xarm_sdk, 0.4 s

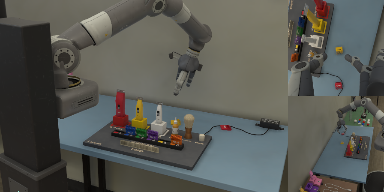R 676 -98 190, -18 27 -95, 92 38 -7, 54, tips 0 -40 176, 30 124 158, 0 38 178, -30 118 163. Base. Camera -718 -968 732, 74 58 -33, 61 -79 0
arm.set_servo_cartesian([675.7, -97.6, 189.6, -175.8, -18.5, 110.9])
arm.set_gripper_position(303)
arm.move_thumb(0.0, -39.6, 175.8)
arm.move_index(30.3, 124.2, 157.5)
arm.move_middle(0.0, 38.0, 177.8)
arm.move_ring(-30.3, 118.3, 162.6)
base.move(0.0, 0.0, 0.0)

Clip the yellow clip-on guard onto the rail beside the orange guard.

arm.set_servo_cartesian([693.6, -97.7, 127.0, -179.9, -20.2, 123.6])
arm.set_gripper_position(305)
arm.move_thumb(0.0, -40.0, 175.4)
arm.move_index(30.3, 124.4, 157.4)
arm.move_middle(0.0, 38.4, 177.9)
arm.move_ring(-30.3, 121.3, 159.6)
base.move(0.2, 0.0, 0.0)
